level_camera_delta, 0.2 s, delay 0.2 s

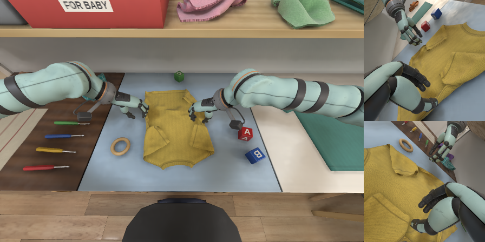R 64 377 247, -1 100 2, -94 -2 34, 24, tips 13 21 104, 18 57 105, 3 57 105. L -161 367 258, 1 100 3, -97 2 -24, 24, tips 13 -21 105, 18 -57 105, 4 -58 105. Base. Head 0 40. Camera 449, 0 84 54, 100 0 0

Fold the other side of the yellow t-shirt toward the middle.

R497506459497479499500t500500500i500500500m500501500 L504500465498526501499t500500500i499500500m500499500 E500500
